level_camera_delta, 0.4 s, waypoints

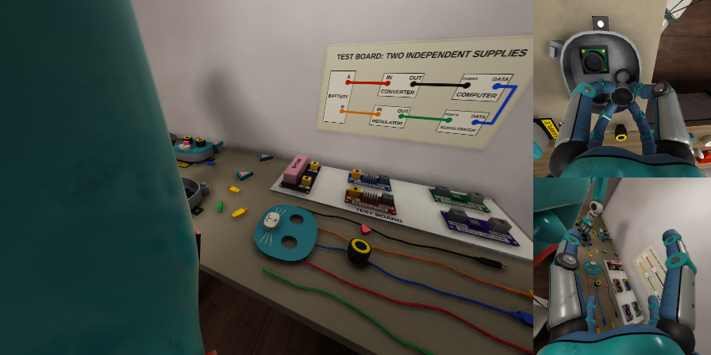R 239 -144 -75, -50 18 85, 87 11 48, 126, tips 0 -73 123, 72 0 123, 0 72 123, -72 0 123. L -266 223 356, -4 100 -8, 34 -7 -94, 28, tips 0 22 122, 21 0 123, 0 -19 122, -20 0 123. Base. Head 59 31. Camera 310, 0 52 85, 100 0 0

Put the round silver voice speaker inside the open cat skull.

R500500501 L497524494500500500486t500488494i480500490m500518491r519500490
